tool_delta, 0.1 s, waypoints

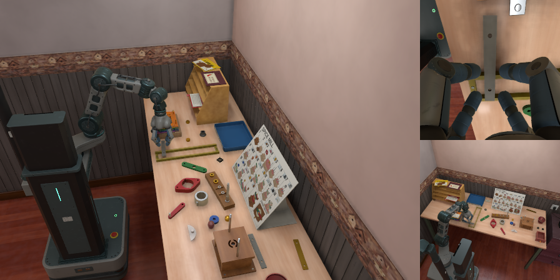R -239 1119 1438, 2 99 -14, 81 -10 -58, 43, tips 0 -31 157, 31 0 157, 0 31 157, -31 0 157. Base. Camera 1184, 1 61 79, 100 -1 0

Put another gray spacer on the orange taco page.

R502498522498500502501t500499500i500500500m500500500r500500500 B500500501
